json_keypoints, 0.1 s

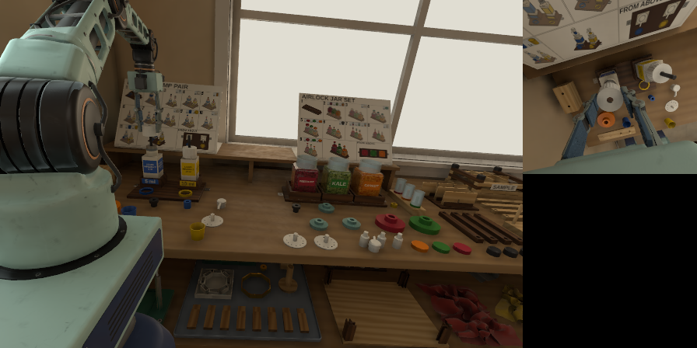R 676 134 1099, -1 -2 -100, -1 -100 2, 49. Base. Camera -260 -239 1289, 94 -5 -35, -2 -100 8
{"arm": {"points": [676.7, 136.2, 1218.7, 676.0, 168.7, 1098.1, 675.2, 99.4, 1099.4]}, "base": [0.0, 0.0, 0.000]}

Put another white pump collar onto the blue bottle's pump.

{"arm": {"points": [675.8, 134.2, 1210.6, 675.8, 162.7, 1090.2, 675.1, 102.6, 1091.0]}, "base": [0.0, -0.2, 0.000]}
